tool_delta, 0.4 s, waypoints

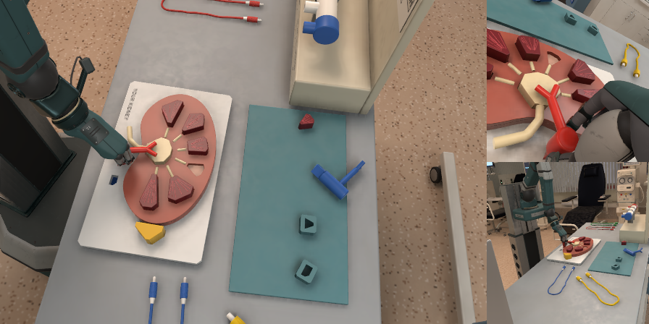R -215 762 387, 0 99 15, 76 10 -64, 11, tips 16 29 124, 16 66 125, 7 45 63. Camera 1664, 5 90 44, 100 -5 0

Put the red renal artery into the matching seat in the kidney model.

R499500503501500500489t501510497i501491497m500500500
